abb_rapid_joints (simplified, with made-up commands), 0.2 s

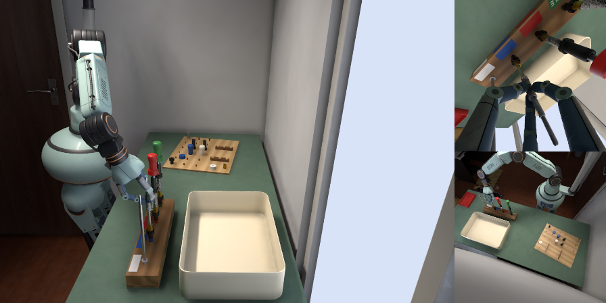R joints 69 47 77 35 58 -108, 320 -534 210, 41 13 -90, 85 31 43, 10, tips 0 -12 146, 10 6 146, -13 8 147. Torso joints 319. Base. Camera 527 -1444 776, 3 91 -41, 100 -2 3
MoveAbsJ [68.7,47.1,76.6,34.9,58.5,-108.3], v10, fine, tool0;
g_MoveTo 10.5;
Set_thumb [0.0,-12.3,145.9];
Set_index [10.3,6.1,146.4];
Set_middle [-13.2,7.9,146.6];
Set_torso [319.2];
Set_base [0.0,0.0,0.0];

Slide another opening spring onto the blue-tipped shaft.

MoveAbsJ [69.4,50.2,77.1,39.2,57.1,-113.0], v150, fine, tool0;
g_MoveTo 0.0;
Set_thumb [0.0,-8.7,144.0];
Set_index [5.3,3.1,143.4];
Set_middle [-6.2,3.9,143.6];
